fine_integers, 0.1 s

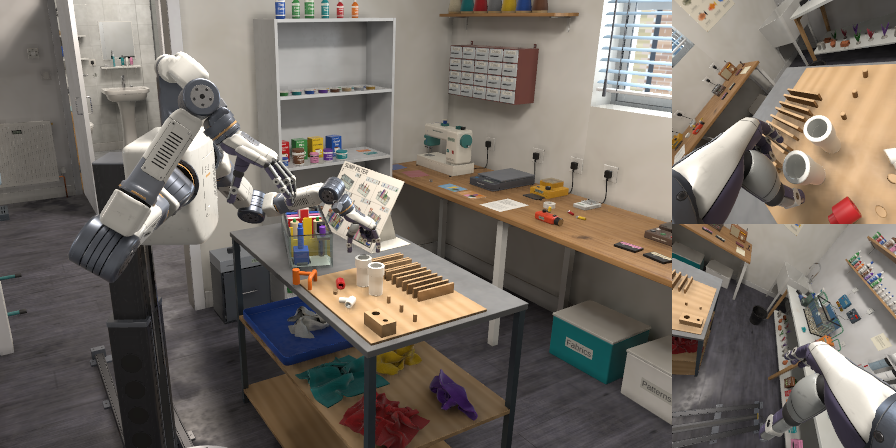R 319 -421 526, 0 0 -100, 100 0 0, 96, tips 15 -12 123, 21 106 124, 4 106 125, -13 107 122, -28 104 102. L 559 284 139, 0 -1 -100, -100 2 0, 52, tips 15 -1 124, 15 -93 125, 7 -44 74, -10 -40 66, -21 -39 60. Base. Camera 468 -1582 869, 0 95 -33, 100 0 -1
31867,-42130,52594,-22212,-22211,11,9600,1496,-1205,12306,2111,10566,12424,396,10633,12532,-1254,10669,12163,-2812,10437,10222,55907,28441,13873,21956,-22412,55,5241,1455,-80,12450,1486,-9277,12542,659,-4365,7394,-996,-4002,6610,-2111,-3890,5960,0,0,0

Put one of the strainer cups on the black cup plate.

31870,-42154,52588,-22211,-22208,9,9600,1492,-1200,12307,2112,10562,12425,393,10631,12533,-1256,10666,12164,-2814,10435,10224,55812,28472,12973,22054,-22316,55,4820,1455,-480,12450,1486,-8777,12542,660,-4366,7405,-1003,-4070,6532,-2083,-3882,5968,4,-5,-1
